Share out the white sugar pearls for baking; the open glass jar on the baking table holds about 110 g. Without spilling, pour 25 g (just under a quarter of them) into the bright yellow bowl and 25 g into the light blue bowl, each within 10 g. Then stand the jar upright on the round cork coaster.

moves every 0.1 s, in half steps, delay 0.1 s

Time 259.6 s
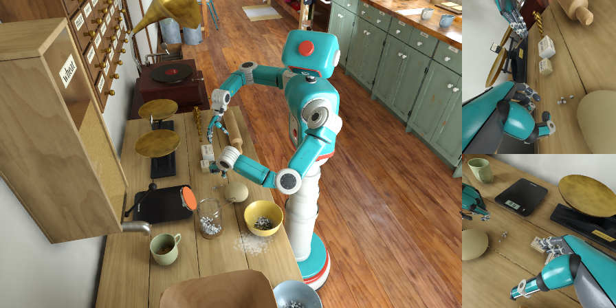C539 R477680501540578451409539486063t510492581i514569582m503570583r492570580l481569568e512640564 L476694461501600500560500420010t511483572i511455573m504471549r493473544l486474539e534669427

L478550517501518502500
L488550510500508500500
L494542506
L498532504
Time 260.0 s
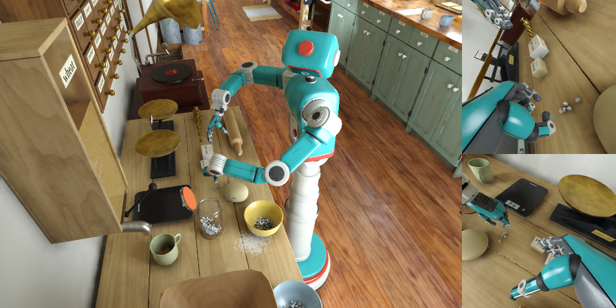C539 R477680501540577451409539486063t510492581i514569582m503570583r492570580l481569568e512640564 L470704466500600500548500412010t511483572i511455573m504471549r493473544l486474539e528669436

L501518502
hold
L504500500
hold
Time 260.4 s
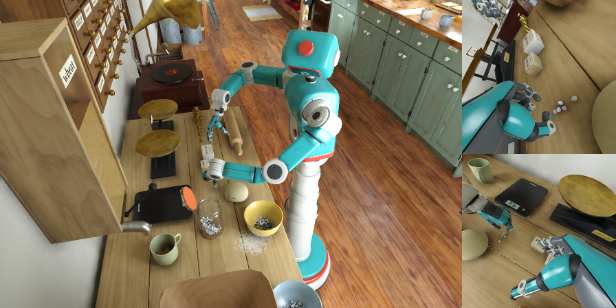C539 R477680501540577451409539486063t510492581i514569582m503570583r492570580l481569568e512640564 L469709466500600500548500412010t511483572i511455573m504471549r493473544l486474539e527669438

hold
hold
hold
L505496497
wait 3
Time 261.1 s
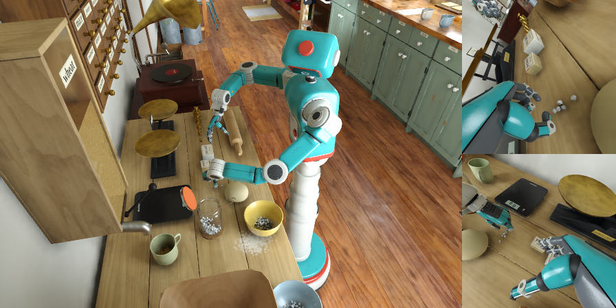C539 R477680501540577451409539486063t510492581i514569582m503570583r492570580l481569568e512640564 L469709466500600500548500412010t511483572i511455573m504471549r493473544l486474539e528669438

hold
L502502496
L503508493
L502510496
L504510500
L504508500
